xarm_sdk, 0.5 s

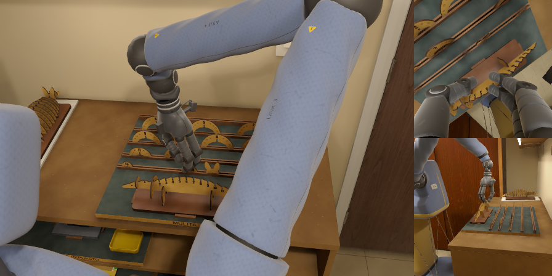R 626 -97 146, -6 -14 -99, -63 -76 14, 23, tips 0 -24 177, 15 21 179, -15 23 179. Base. Camera -147 -307 905, 75 14 -65, 14 -99 -4
arm.set_servo_cartesian([626.2, -97.4, 146.4, 171.8, -2.5, -39.1])
arm.set_gripper_position(129)
arm.move_thumb(0.0, -23.7, 176.7)
arm.move_index(15.2, 20.8, 178.6)
arm.move_middle(-15.2, 22.9, 178.5)
base.move(0.0, 0.0, 0.0)

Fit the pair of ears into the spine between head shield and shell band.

arm.set_servo_cartesian([690.0, -154.6, 117.1, 175.8, -1.0, -81.4])
arm.set_gripper_position(55)
arm.move_thumb(0.0, -16.8, 174.7)
arm.move_index(15.2, 14.2, 176.5)
arm.move_middle(-15.2, 14.6, 176.4)
base.move(-0.1, 0.0, 0.0)
